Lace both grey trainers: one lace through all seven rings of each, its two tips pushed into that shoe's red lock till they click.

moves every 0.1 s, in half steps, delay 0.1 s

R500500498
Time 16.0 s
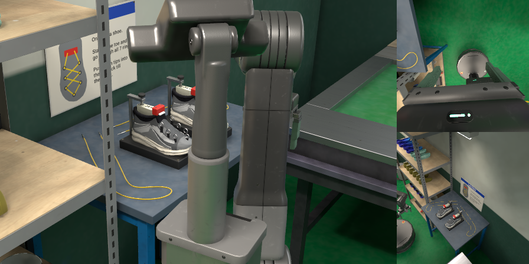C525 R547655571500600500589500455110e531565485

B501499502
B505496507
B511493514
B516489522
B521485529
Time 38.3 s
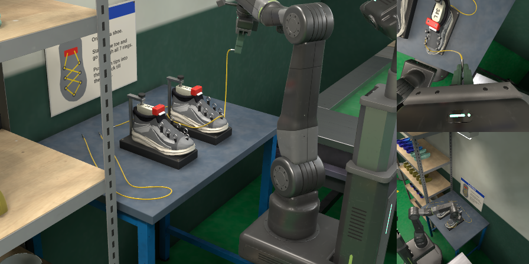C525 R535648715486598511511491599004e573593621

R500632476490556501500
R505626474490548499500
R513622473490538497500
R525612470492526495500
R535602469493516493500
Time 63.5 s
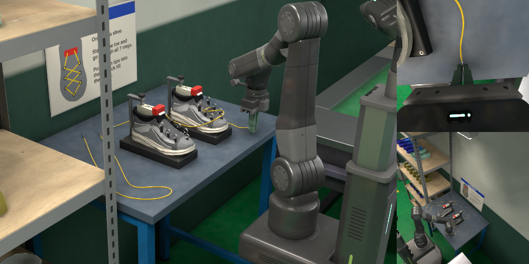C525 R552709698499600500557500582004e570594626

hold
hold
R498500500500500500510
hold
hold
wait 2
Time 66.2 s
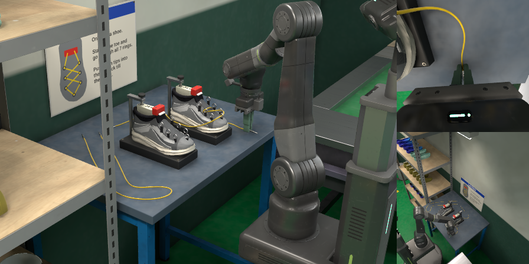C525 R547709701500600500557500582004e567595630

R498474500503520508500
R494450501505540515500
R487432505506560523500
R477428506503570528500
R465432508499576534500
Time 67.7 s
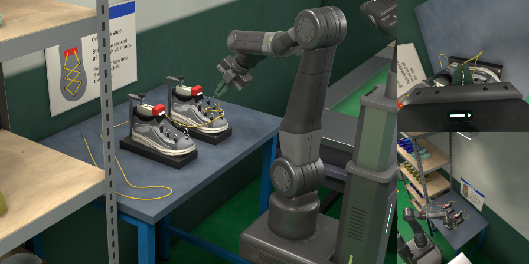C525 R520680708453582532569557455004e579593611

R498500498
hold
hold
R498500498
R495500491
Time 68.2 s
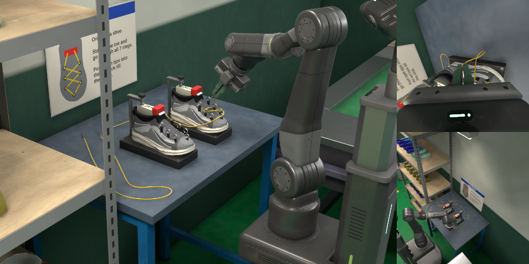C525 R519680708453582533567557453004e579593610

R491498485
R488498479
R484500476
R484500478
R486500480
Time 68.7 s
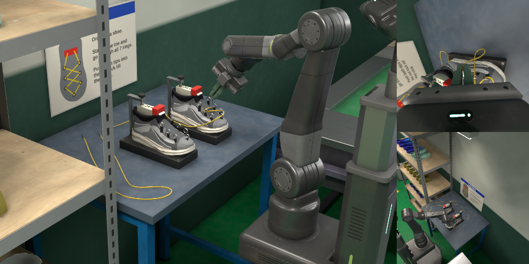C525 R516680704453582533567557453004e581594608

R491500487
hold
hold
hold
hold
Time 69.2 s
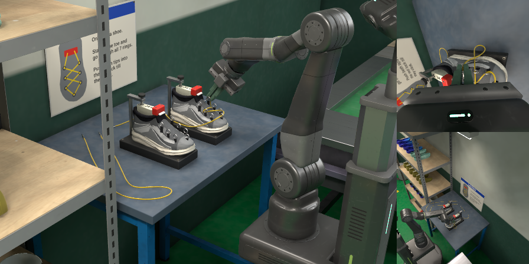C525 R514680701453582533567557453004e582594607

R500500500500500500510
R500500500500500500509
hold
hold
hold
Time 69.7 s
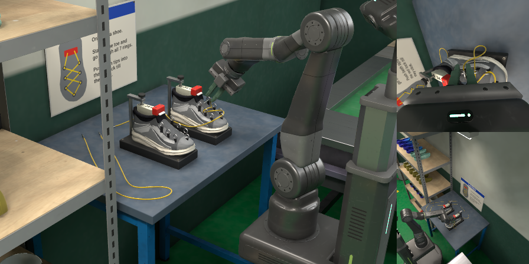C525 R514680701453582533567557453014e582594608

hold
R504494496
R511482491500498502500
R510478485497494510500
R500486476494488519500
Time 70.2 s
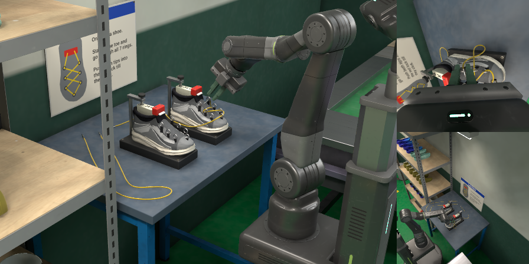C525 R515678700451581532567558454013e583594606

R489498473493484525500
R480508478493484525500
R477516490494488517500
R480520500497494508500
R484516502
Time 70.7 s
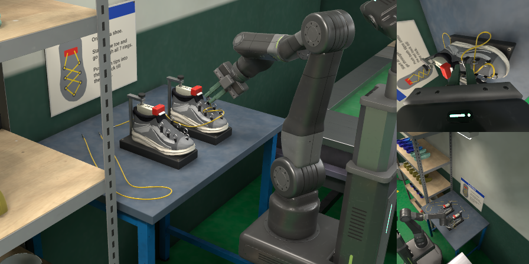C525 R512679695434572521560568458013e582594605

R492508501
hold
hold
hold
R500500500500500500487
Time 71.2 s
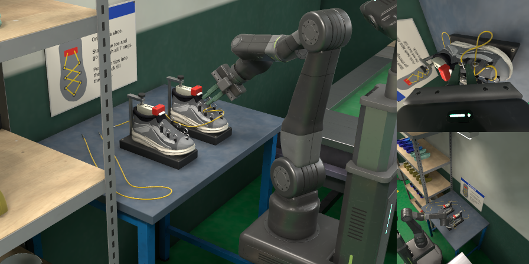C525 R510681695433572521560568459013e581594607

hold
hold
hold
hold
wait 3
R493494487
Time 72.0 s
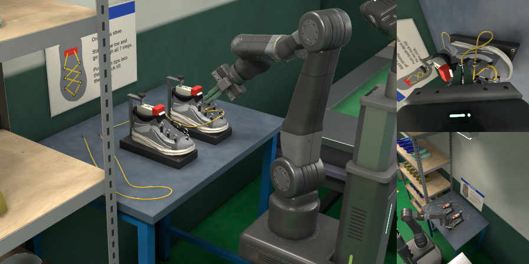C525 R510681695433572521560568459004e581594607

R490486477502498498500
R498468478507494493500
R505450490511490489500
R509432509514488485500
R509416525512488485500
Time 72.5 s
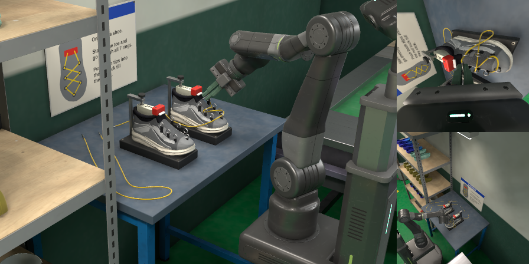C525 R510674692436574521565567464004e585594602

R510398539512486483500
R511386547514484481500
R513380552516484482500
R513378552516484482500
R513378550516484480500
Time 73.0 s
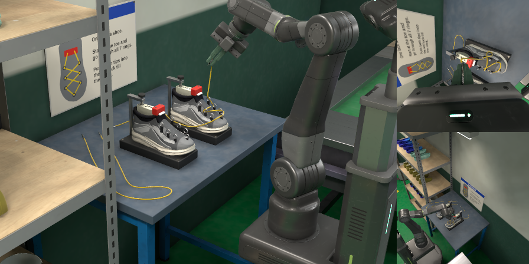C525 R513646702445581523579559482004e584594604

R511380549516482480500
R511388547514484483500
R510402541512486485500
R507426531511488487500
R506454523509490491500
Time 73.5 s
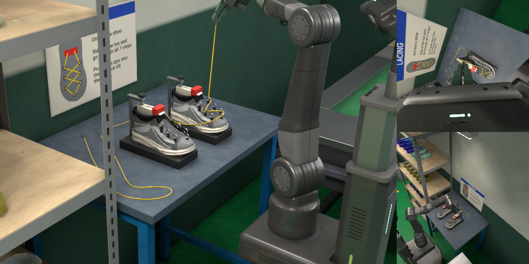C525 R516615715456586526589545502004e575593617

R503490512505488492500
R502526504503484490500
R502564500503476486500
R504592500502466484500
R504616500502458480500
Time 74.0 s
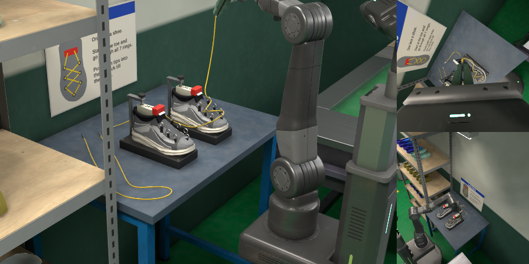C525 R517616718461589525592535518004e572593621

R504630500502454476500
R506636499505452474500
R508636501505452474500
R508634501503452474500
R510632499503454474500
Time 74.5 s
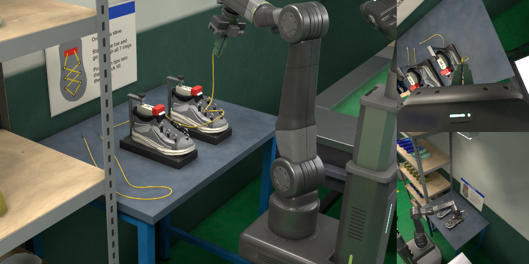C525 R519651719473595513581515556004e570594625

R521626490502460476500
R534616481500468480500
R547600471498478484500
R556586462495486487500
R565574454495494489500
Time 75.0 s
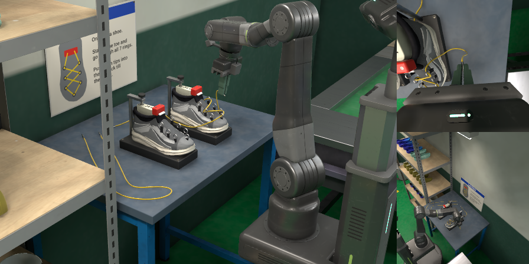C525 R526684715490599506559501581004e565595631

R569568453495498491500
R569564451495500491500
R565560452495500491500
R556548460497500494500
R545534468498500496500
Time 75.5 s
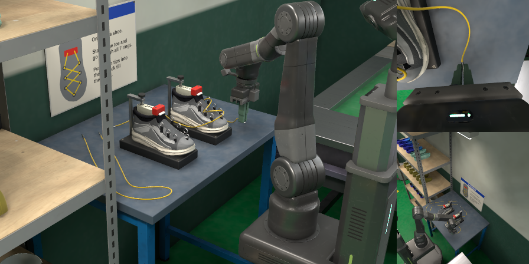C525 R544704703498600501557500582004e568594628

R535520475
R526510481
R515504488
hold
hold
